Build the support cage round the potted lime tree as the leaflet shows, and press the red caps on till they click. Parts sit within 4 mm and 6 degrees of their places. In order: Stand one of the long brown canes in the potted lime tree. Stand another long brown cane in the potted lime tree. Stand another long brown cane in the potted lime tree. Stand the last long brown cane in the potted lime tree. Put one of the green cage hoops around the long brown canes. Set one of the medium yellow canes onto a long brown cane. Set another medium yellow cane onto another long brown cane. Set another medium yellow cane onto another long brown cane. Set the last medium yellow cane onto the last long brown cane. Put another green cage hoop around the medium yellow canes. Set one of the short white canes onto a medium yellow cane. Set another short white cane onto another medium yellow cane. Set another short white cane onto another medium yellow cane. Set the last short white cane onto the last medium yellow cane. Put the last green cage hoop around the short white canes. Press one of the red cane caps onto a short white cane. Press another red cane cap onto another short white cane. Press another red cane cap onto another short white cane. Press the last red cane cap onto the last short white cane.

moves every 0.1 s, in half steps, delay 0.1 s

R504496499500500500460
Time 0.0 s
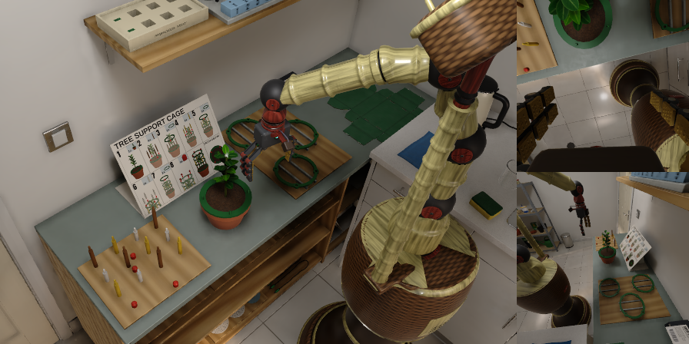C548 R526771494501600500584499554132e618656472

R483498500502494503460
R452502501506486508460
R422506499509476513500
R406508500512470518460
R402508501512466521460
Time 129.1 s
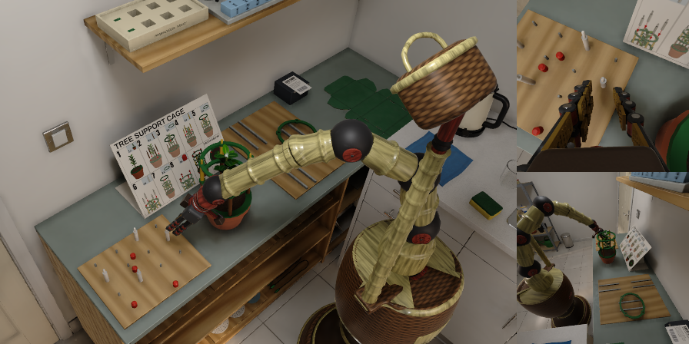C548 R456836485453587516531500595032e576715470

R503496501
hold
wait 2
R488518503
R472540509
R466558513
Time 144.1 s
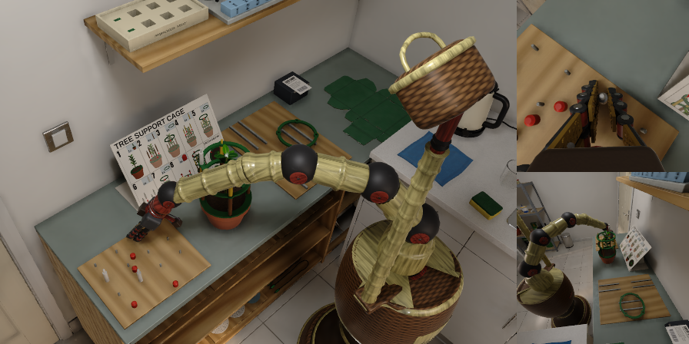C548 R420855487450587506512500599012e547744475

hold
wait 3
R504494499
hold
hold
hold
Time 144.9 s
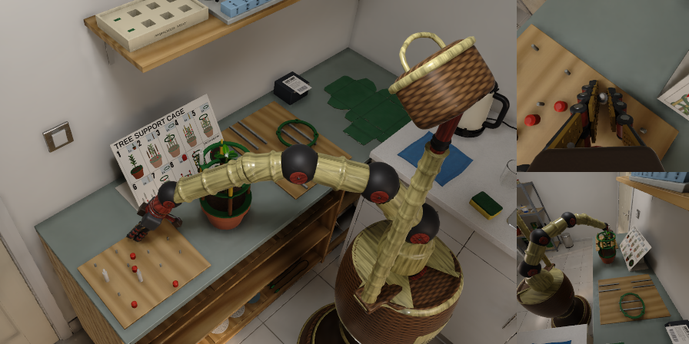C548 R420855487450586506512500599012e548744475

R504474499
R506448501
R511420505500502500500
R517406515500504500500
R528400527500506500500
R537398538499508498500
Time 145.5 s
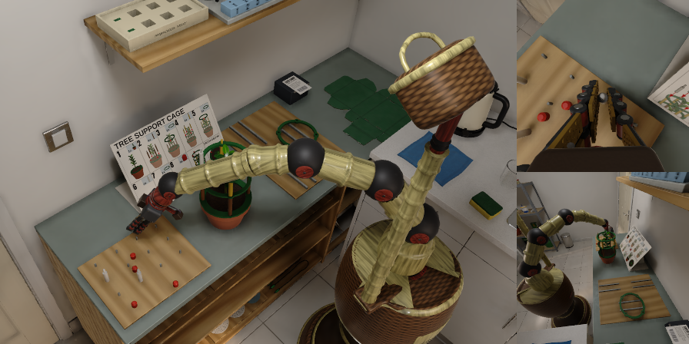C548 R421842489450586507513500599012e552736475

R545400545499510498500
R548404550500510500500
R552408552502510499500
R553408554502510499500
R554410555501510497500
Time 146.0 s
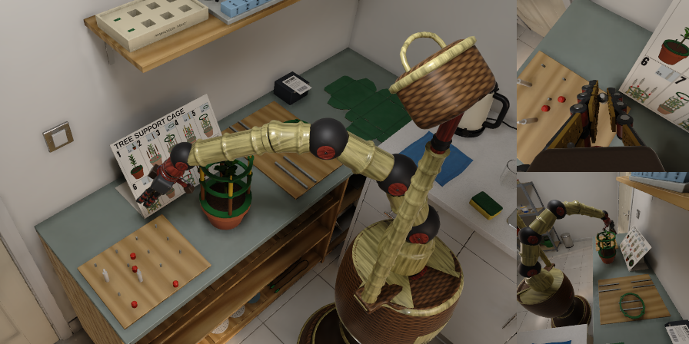C548 R432818500450586510521501598012e564720478

R557412556499510498500
R559414559500512500500
R562416560500512500500
R565420560502510499500
R567424561501510497500
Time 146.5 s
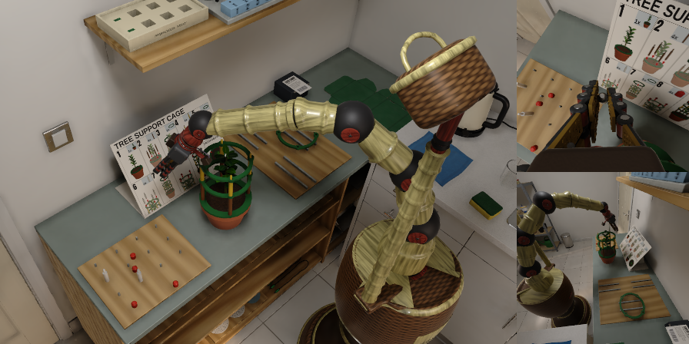C548 R445797514451586514530501595012e579708481

R575430561502512499500
R581436556500512500500
R591446552500510500500
R596454546501510497500
R595468537501510497500
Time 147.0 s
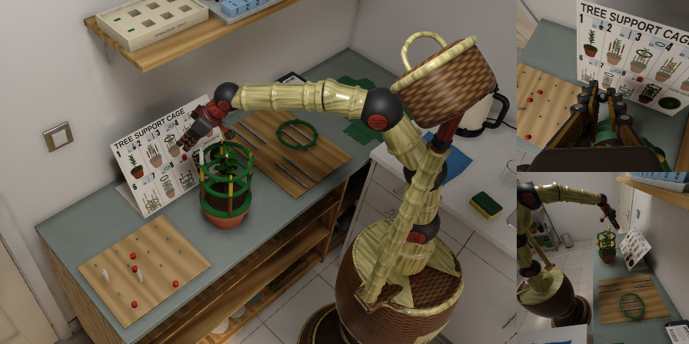C548 R464781528452586519538501592012e595698482

R589476529501508497500
R579486524499506498500
R568488519499504498500
R553494515
R540494509502502499500
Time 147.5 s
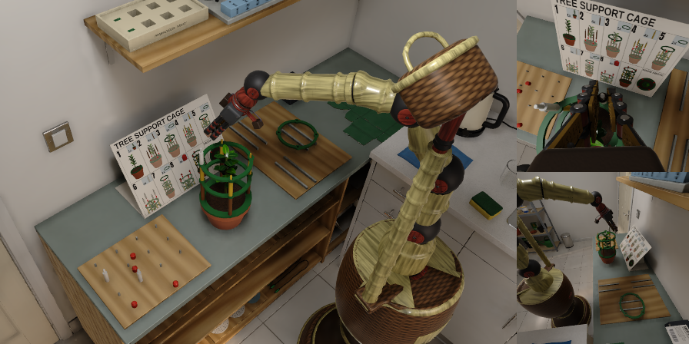C548 R485776536454586521544501590012e611692480

R522496504
R511496502
hold
hold
hold
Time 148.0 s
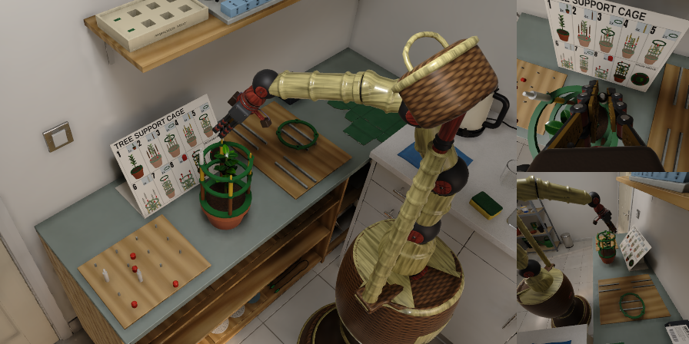C548 R490775537455586522544500590012e615691479

R504498499
R504502499
R506506501
R506506501
R504506499
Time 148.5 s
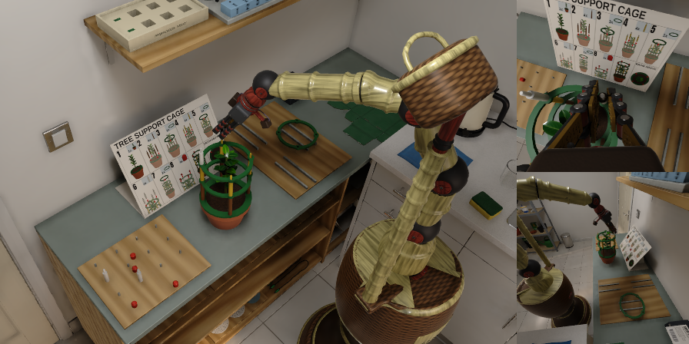C548 R490777537455586522544500590012e614691479

R503506498
R503508498
R503510501
R503510501
R504508499
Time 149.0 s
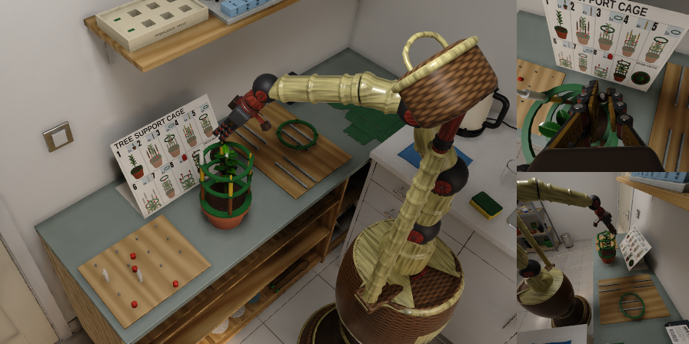C548 R490780538455586522544500590012e614691479

R503508498
R503508498
R504506499
hold
R504498499
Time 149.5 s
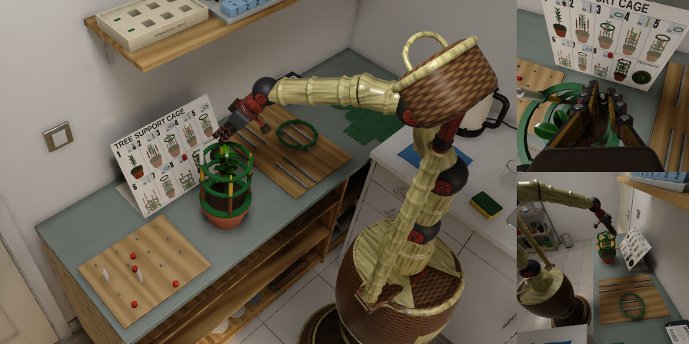C548 R490782537455586522544500590012e613692479

hold
hold
R503498501500500500513
hold
hold
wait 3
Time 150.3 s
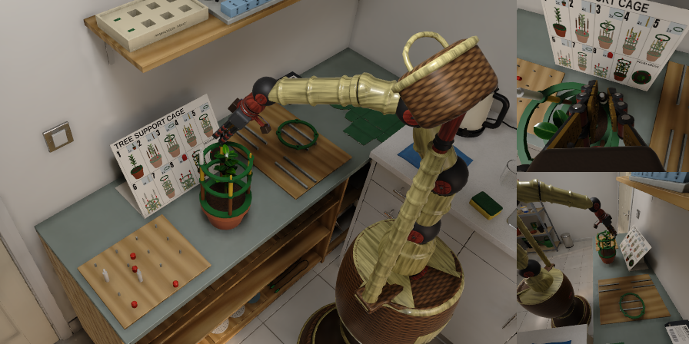C548 R490782538455586522544500590017e613692480

hold
hold
hold
hold
R527482487
R554466473
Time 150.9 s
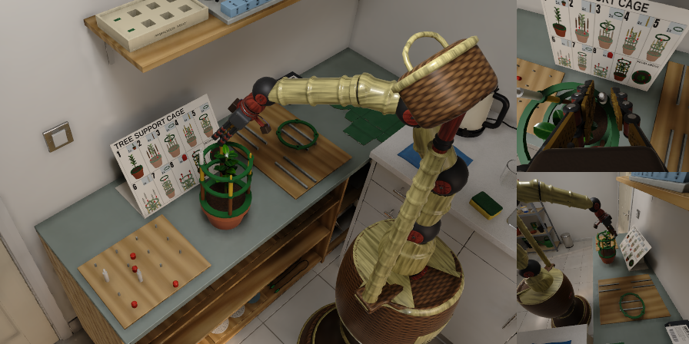C548 R490782538455586522544500590025e613692480

R583456459
R597462454
R602472451
R599476453
R594478454
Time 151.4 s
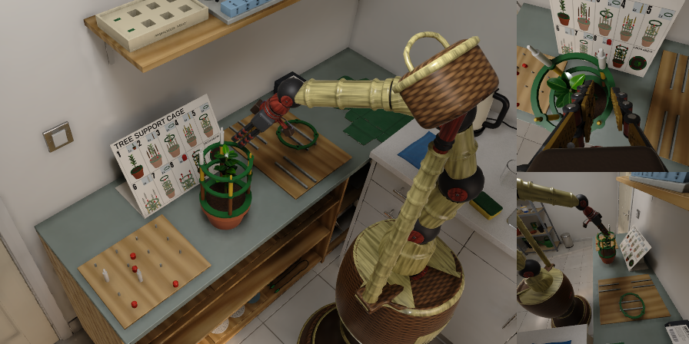C548 R509775528454586523544500590025e633687470

R588480458
R576484459
R560492457
R533504449499496498500
R506520441499494498500
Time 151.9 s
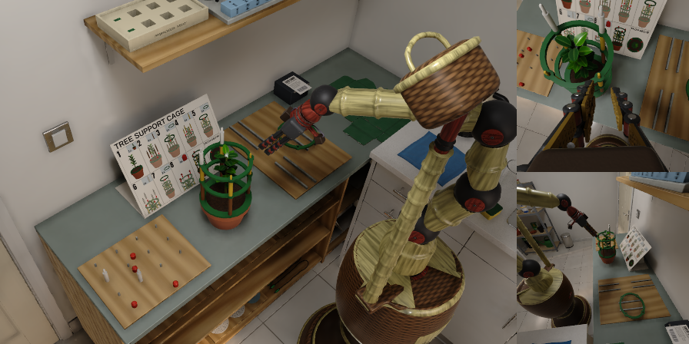C548 R529771517454586523544500590025e654688461

R480536431499490498500
R465544422499488498500
R454550418499488498500
R445552419498488501500
R437554427498486501500
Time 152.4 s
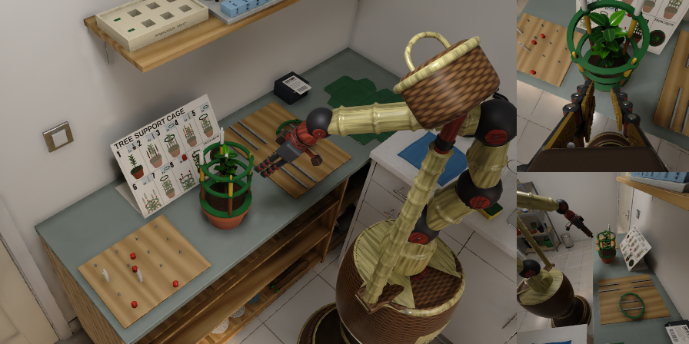C548 R523780500454586519537499593025e653688464

R429552434498486501500
R422552441498486501500
R418552446498486501500
R418552449498486501500
R416550450498488501500
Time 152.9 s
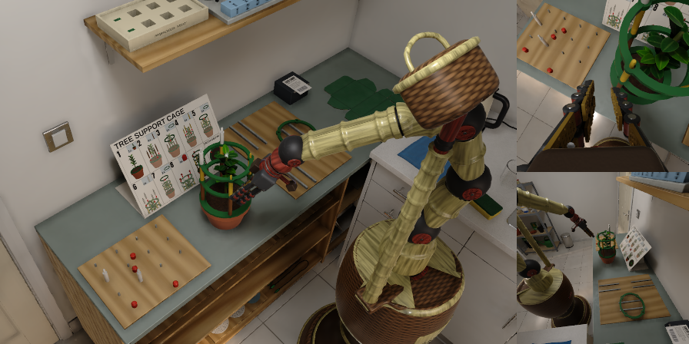C548 R505794484452587514527499596025e633689467

R414550451499488503500
R416552453499486503500
R416550453499486503500
R414548451498486501500
R411542449499486503500
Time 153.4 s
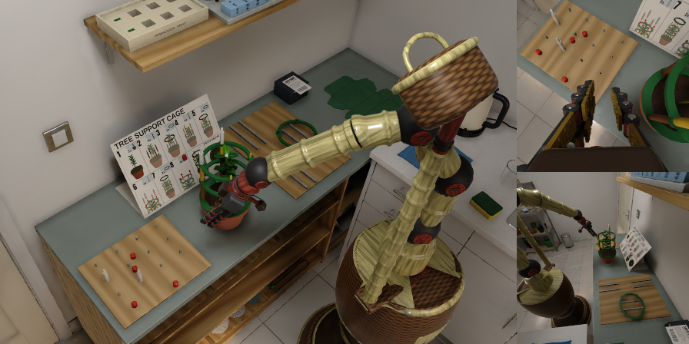C548 R483808472452587509516499599025e608695466

R409538450499486503500
R411538449498486504500
R413544453499488503500
R419552455499488503500
R423554458499488503500
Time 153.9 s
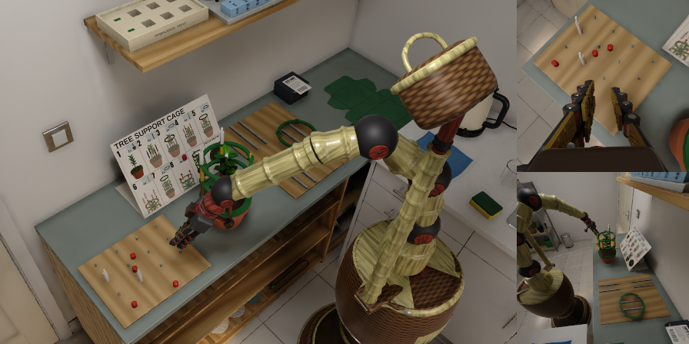C548 R460820460451587503505500600025e585706463

R431552462499488503500
R439544466499490503500
R449536471499492503500
R459528479499494503500
R477514487
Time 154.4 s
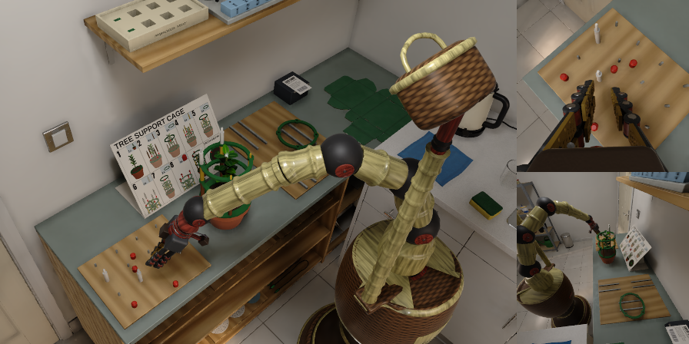C548 R443833450451587499496499600025e568719460

R492502496
hold
R504494502498500501500
hold
hold
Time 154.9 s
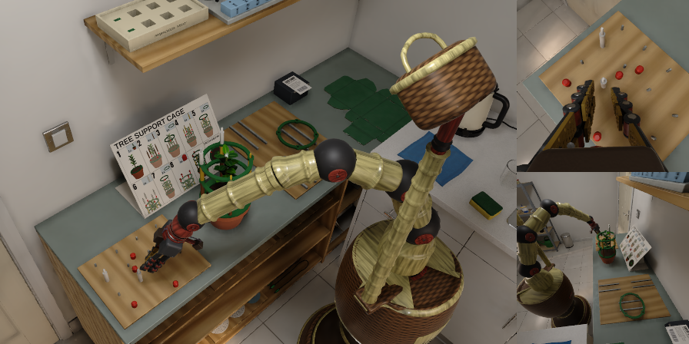C548 R440835449450587498495500600025e565721459

hold
hold
R487518499500500500507
R473540499
R464560500
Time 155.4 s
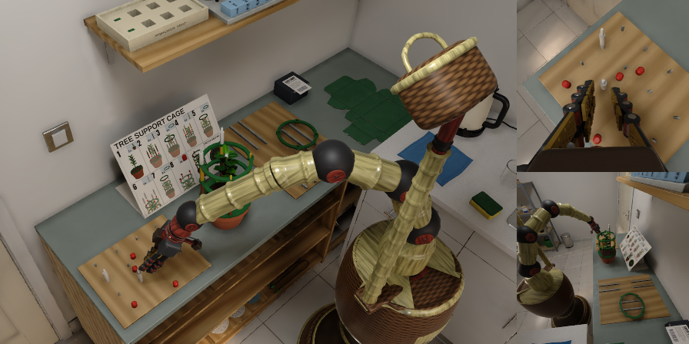C548 R438838449450587497495500600025e564722459

R466556499
R476550500
R484540498
R492532498
R494526499
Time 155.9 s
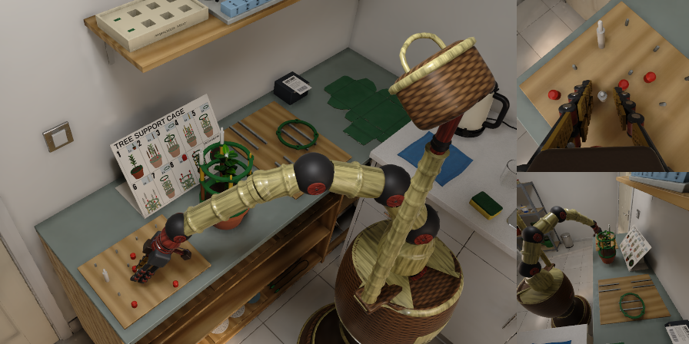C548 R430852449451587497495500600032e555734459

hold
R502504499
hold
hold
hold
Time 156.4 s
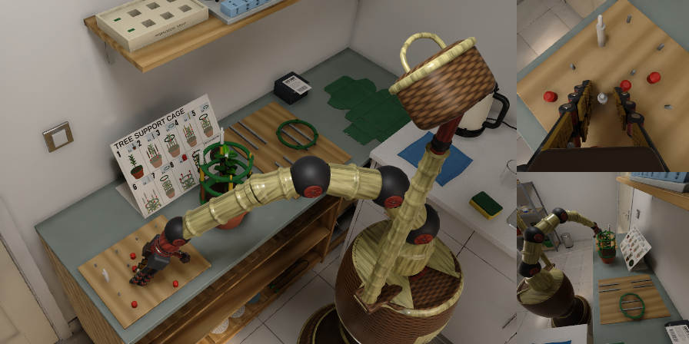C548 R429855448450587497495500600032e553737458

R503496501501500502468
hold
hold
hold
hold
hold
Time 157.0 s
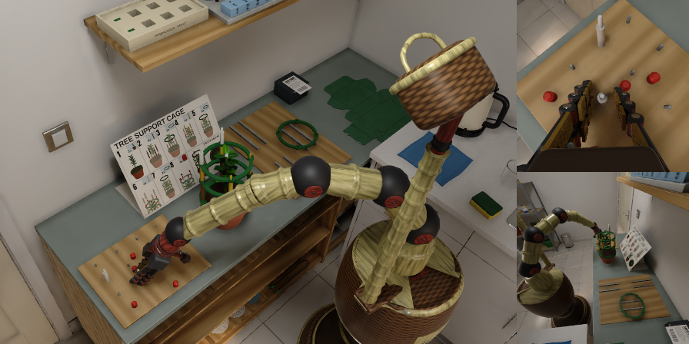C548 R429855449450586498495500600030e553737458

hold
hold
hold
hold
hold
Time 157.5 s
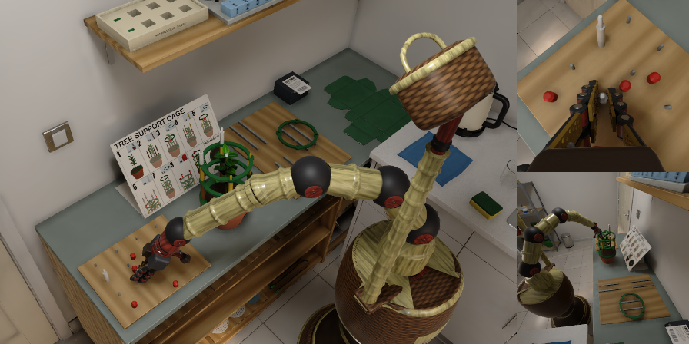C548 R429855448450586498495500600012e553737458

hold
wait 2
R504474499
R506452501
R511426505
R521420510499502498500
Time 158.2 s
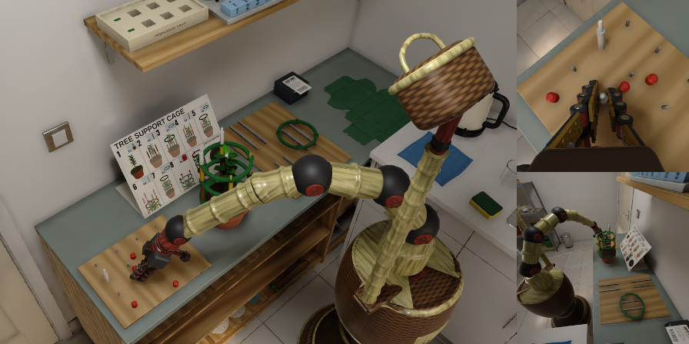C548 R429851449450586498495500600012e554735458

R533412521500506500500
R550412531500508500500
R560410539500508500500
R565414543501510497500
R567420546501510497500
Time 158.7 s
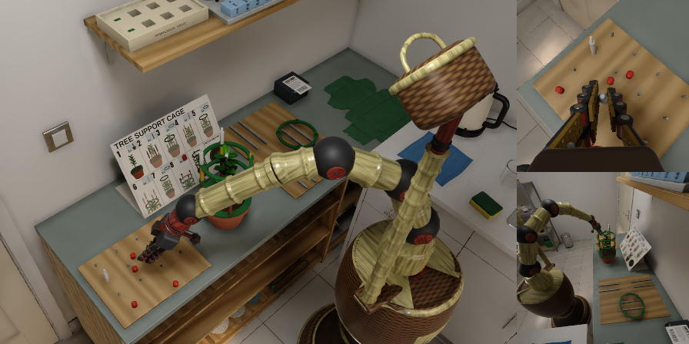C548 R439831454449586499499500600012e567719461

R567422546502510499500
R568424548502510499500
R570422550502510499500
R571424551501510497500
R572424553499510498500
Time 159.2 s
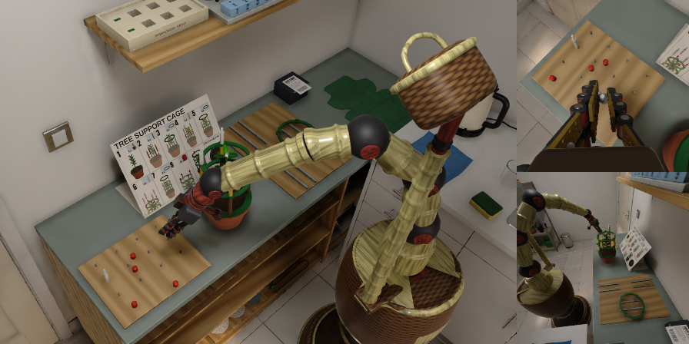C548 R455812466449586504508500600012e585705465

R572426553500510500500
R572426553502510499500
R572428553502510499500
R572428553501510497500
R573432555501510497500
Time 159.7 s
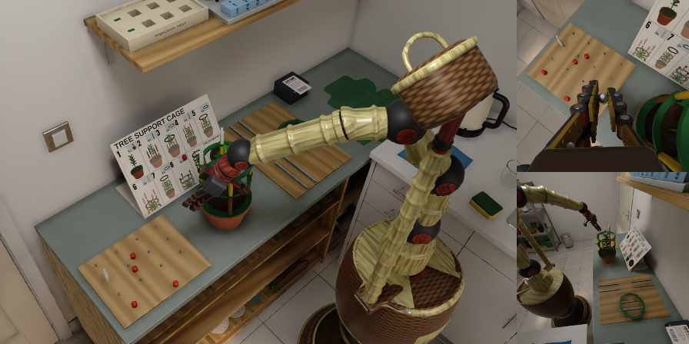C548 R473794479449586508516500599012e606694468

R573436555502510499500
R571446551502510499500
R566454547502508499500
R559464542
R551474536502504499500
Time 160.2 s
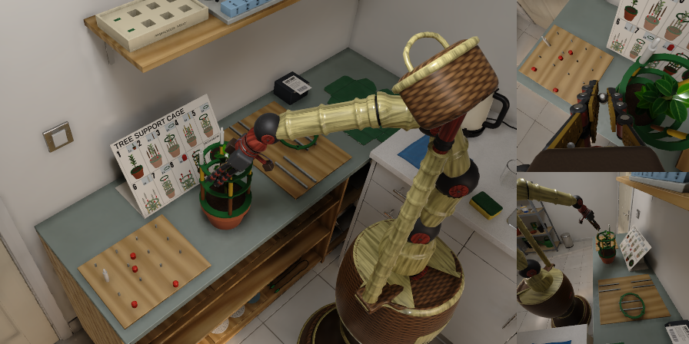C548 R490779492450586512523500597012e624689469

R541482528500504500500
R532486522
R518490512
hold
hold
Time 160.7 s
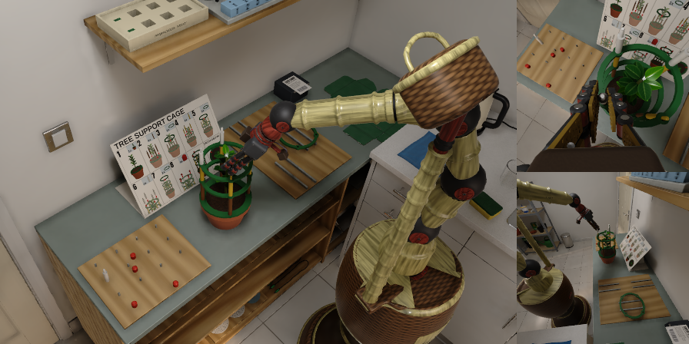C548 R499775498451586513525500597012e632688468

R503496501
hold
R507496500
R506502498
R506506498
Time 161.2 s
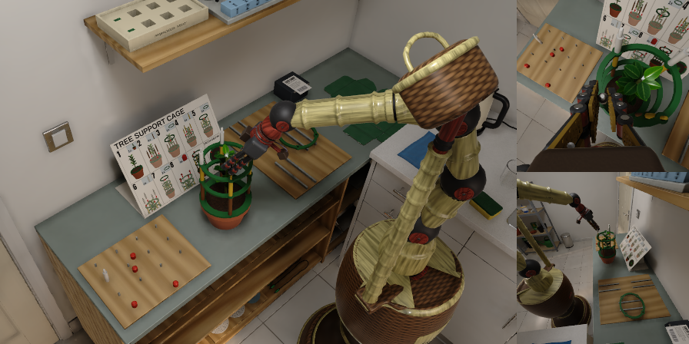C548 R499775499451586513525500597012e632688468

R504508499
R504508499
R504508499
R503508498
R502508499
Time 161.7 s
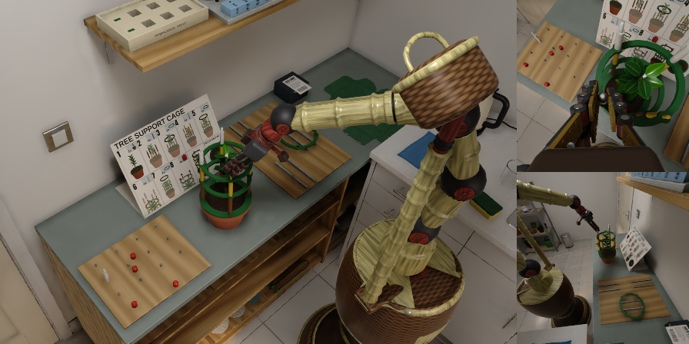C548 R499778499451586513525500597012e632688468

R502508499
R503508501
R504508499
R504508499
R504506499
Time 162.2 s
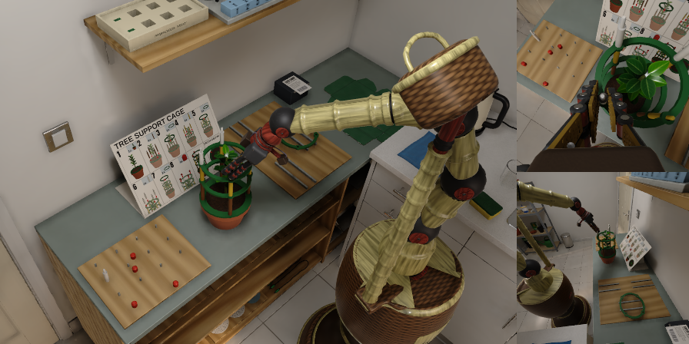C548 R499781499451586513525500597012e631688469

hold
hold
R503498501500500500513
hold
hold
hold
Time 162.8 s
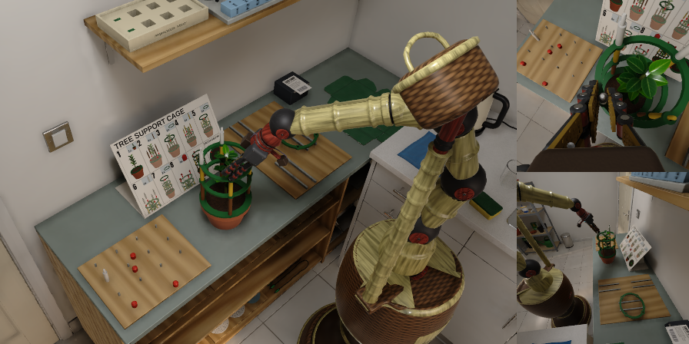C548 R499782499451586513525500597012e631688469

R503498498
hold
hold
hold
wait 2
R523484494500500500507
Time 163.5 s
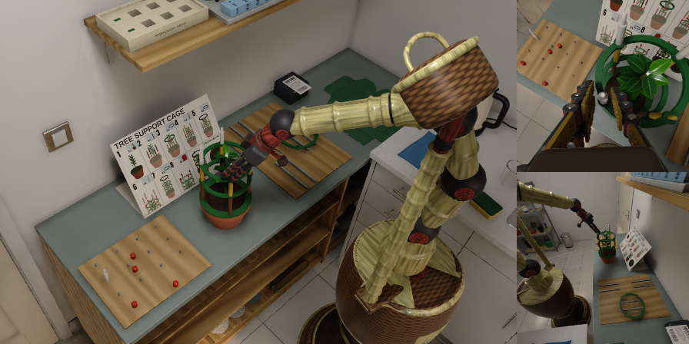C548 R499782498451586513525500597025e631688469

R543474488
R548474478
R538488467500498500500
R515508454499494498500
R492524445499492498500
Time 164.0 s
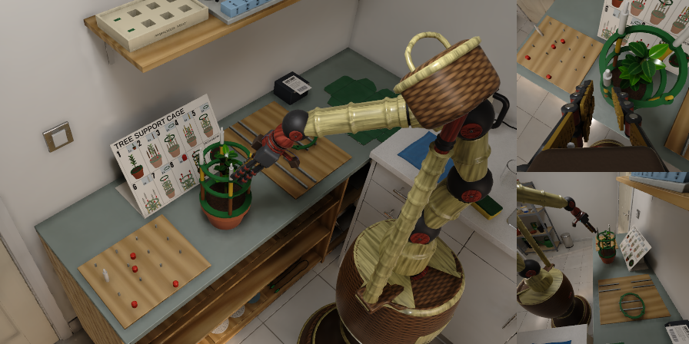C548 R507779493450586513524499597031e639688467

R467538440499492498500
R447544439500492500500
R430548443500490500500
R421550450500490500500
R413550457498492501500
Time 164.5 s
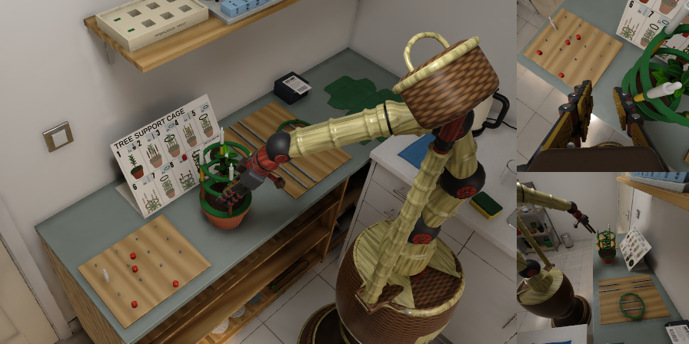C548 R495790479451587510517499599032e628689467

R411548461498492501500
R411546461499492503500
R412546463499490503500
R411546464499492503500
R409546465499492503500
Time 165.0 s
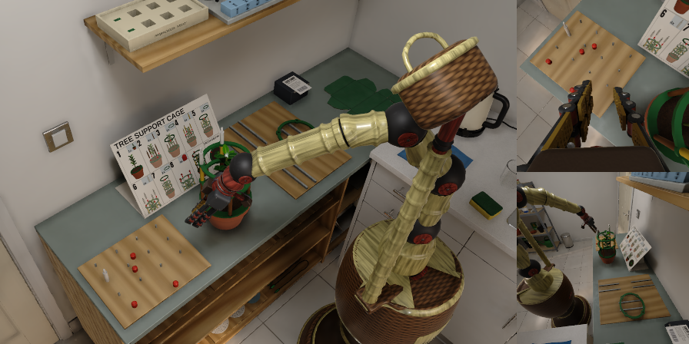C548 R472803469451587506510499599032e603696466

R408546463499492503500
R409546462499492503500
R411546464499492503500
R409546465499492503500
R409546465499492503500
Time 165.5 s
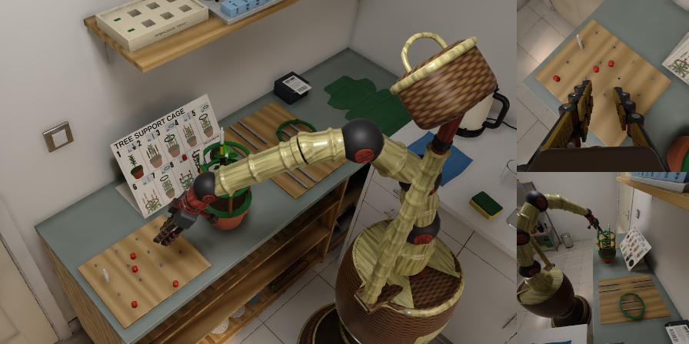C548 R448816460451587503504499600032e580708463

R409546465498492504500
R412546465498492504500
R414544469499492503500
R421538471499494503500
R431534476499494503500
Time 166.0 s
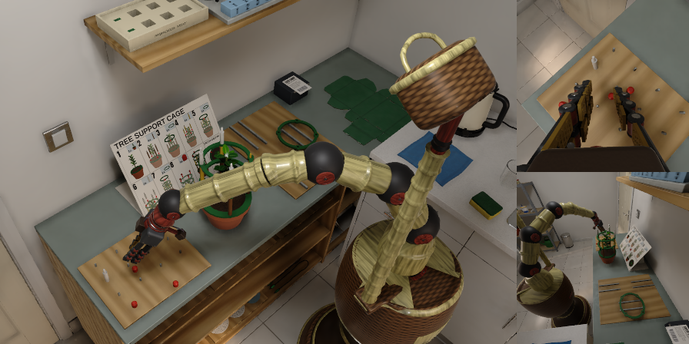C548 R425829452451587499498500600032e559726460

R443528480
R454520485
R474508491499498503500
hold
R503494501
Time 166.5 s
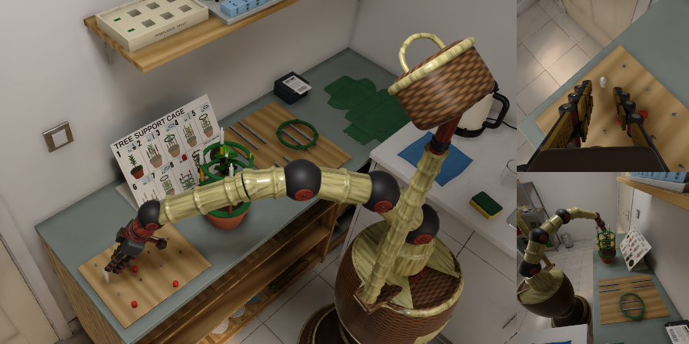C548 R413836448451587498495500600032e548740458

hold
hold
hold
hold
hold
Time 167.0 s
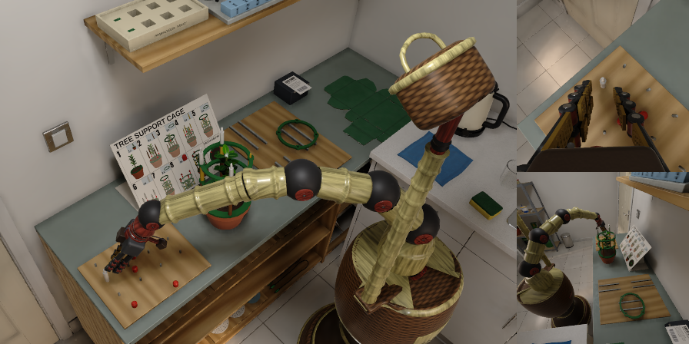C548 R413836448450587497495500600032e548740458

R503494501
hold
R502496499
hold
hold
R489516498
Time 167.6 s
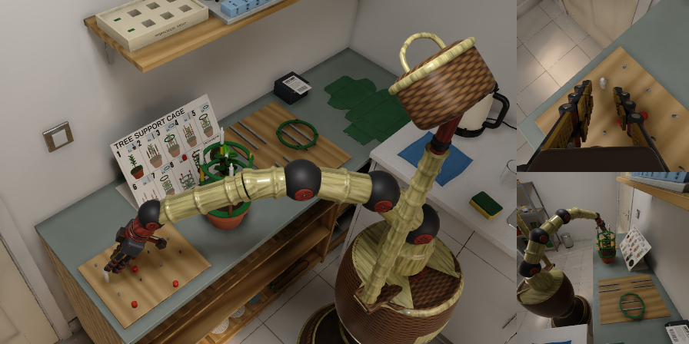C548 R413836448450587497495500600032e547740458

R474540498
R464560497
R466558499
R476550500
R487540499
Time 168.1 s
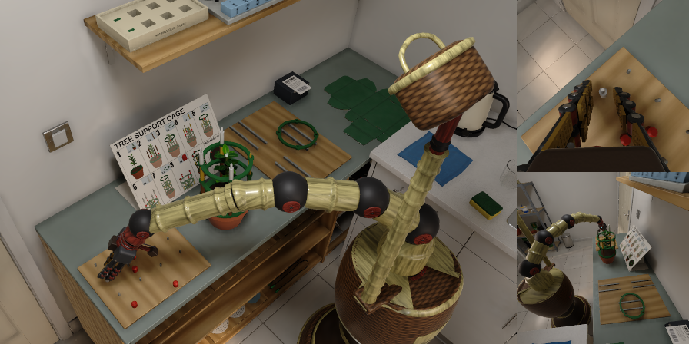C548 R405848448451587498495500600032e541752458

R493532497
R494524499
R499514498
hold
R504494499
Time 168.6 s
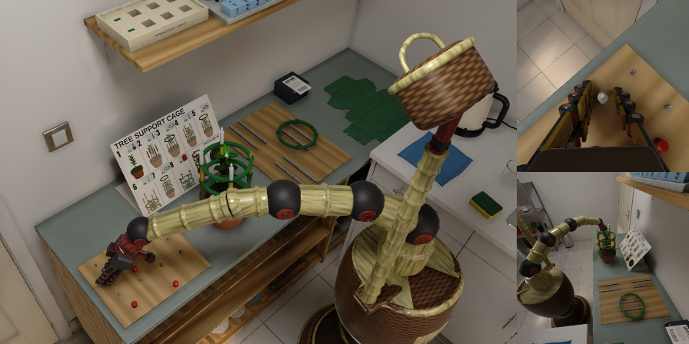C548 R403855447450587497495500600032e538761458

hold
hold
hold
R503496501500500500468
hold
hold
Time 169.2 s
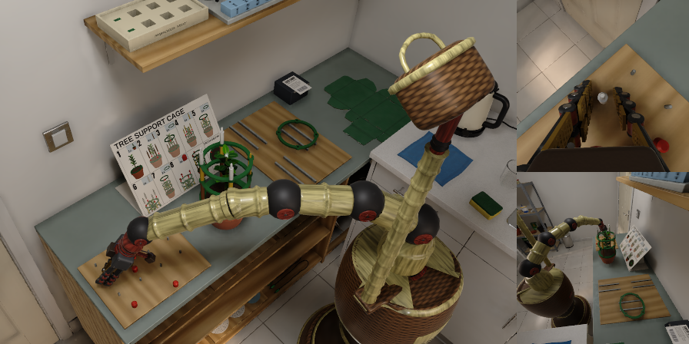C548 R403855447450587497495500600032e538760458

hold
hold
hold
hold
hold
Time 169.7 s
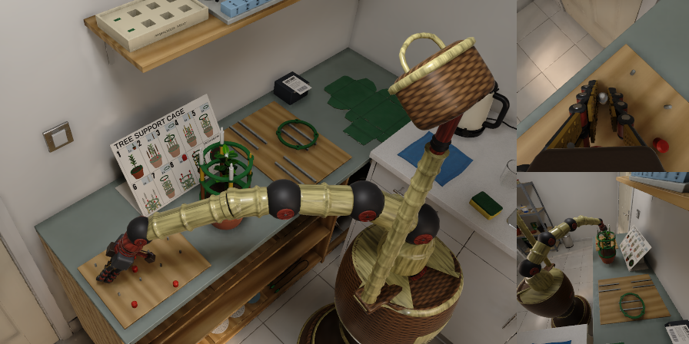C548 R403855448450587497495500600013e538760458

hold
hold
hold
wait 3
R506494498
hold
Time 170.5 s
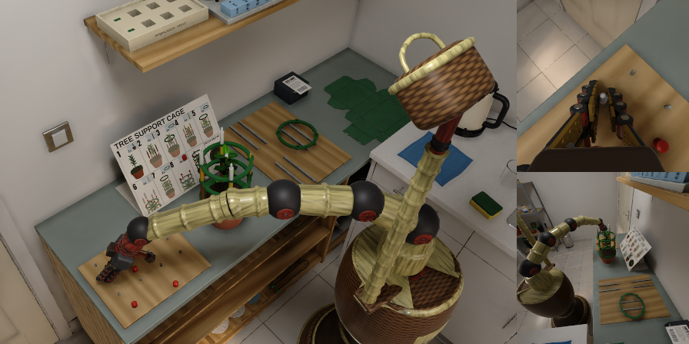C548 R403855448450587497495500600012e538760458

hold
hold
R504474499
R507450500
R513424506500502500500
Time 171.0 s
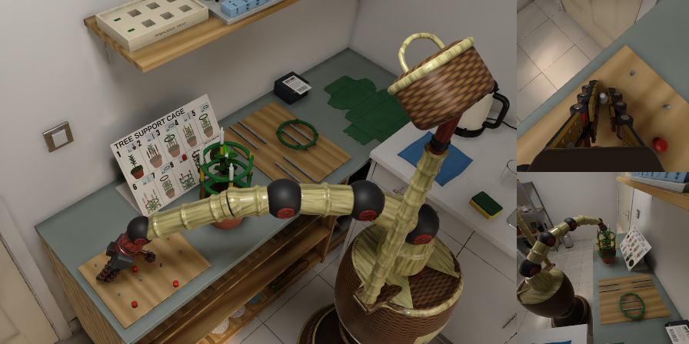C548 R403853447450587497495500600012e538760458

R524416515500504500500
R539410526500506500500
R552408538500508500500
R563410544500510500500
R568416548501512497500
